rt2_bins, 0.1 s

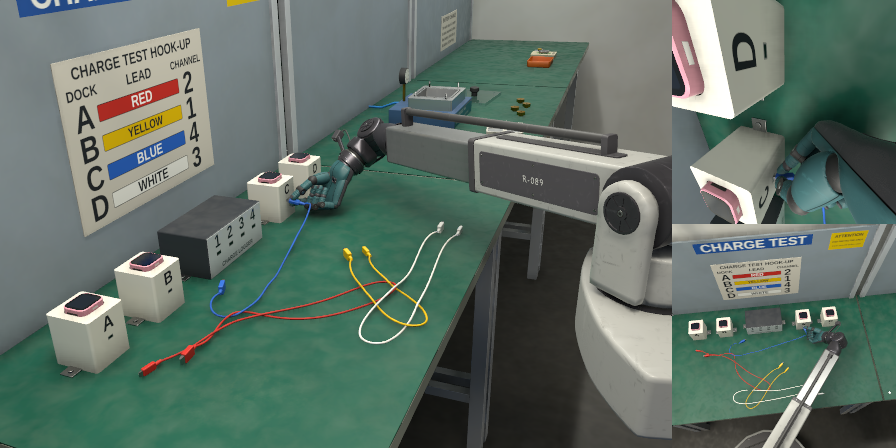R 671 -484 46, 79 61 0, 4 -6 -100, 0, tips 12 47 120, 16 62 122, 7 33 71, -8 29 64, -17 31 56. Base. Camera 344 895 590, 15 -90 -40, -99 -15 -3

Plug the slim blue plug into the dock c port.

0 128 128 129 129 128 127 255 128 128 128 128 128 128 128 128 128 128 128 128 128 128 128 128 128 128
